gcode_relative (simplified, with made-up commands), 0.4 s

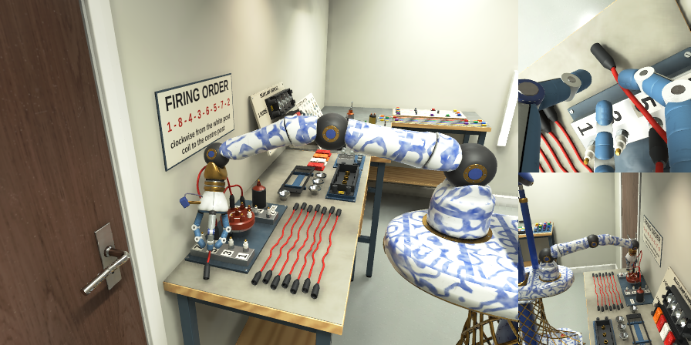R 689 178 84, -5 42 -91, 44 -81 -40, 30, tips 0 -23 146, 20 11 146, -20 11 146. Base. Camera 271 894 623, 32 -87 -37, -94 -34 -3

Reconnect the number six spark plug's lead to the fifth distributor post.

G91 G1 X0.5 Y5.3 Z-10.3 A-0.3 B-0.2 C0.2 S29.5
